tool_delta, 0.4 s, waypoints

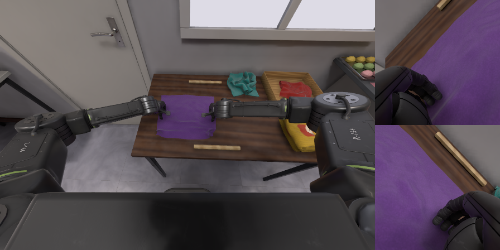R 135 564 415, 0 100 1, 0 -1 100, 50, tips 12 7 104, 18 69 105, 3 70 105, -10 70 102, -23 69 93. L -140 564 429, 0 100 1, -9 1 -100, 50, tips 13 -8 104, 18 -70 105, 3 -71 105, -11 -70 102, -23 -71 92. Base. Head 0 58. Camera 1336, 0 85 53, 100 0 0

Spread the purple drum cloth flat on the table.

R499499503499501500470t501516500i500486500m500487500r500487500l500490498 L500501504500500500471t500485500i500513500m500514500r500514500l500512499 B500500500 E500500
